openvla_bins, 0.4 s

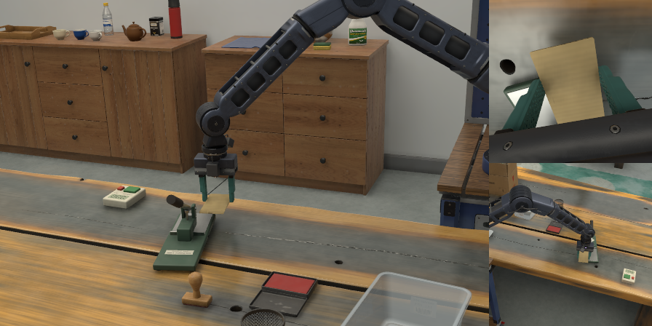R -72 94 1887, 5 94 34, 98 2 -20, 65. Camera 800, -4 -94 -34

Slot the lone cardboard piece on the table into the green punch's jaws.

95 145 144 127 120 123 144
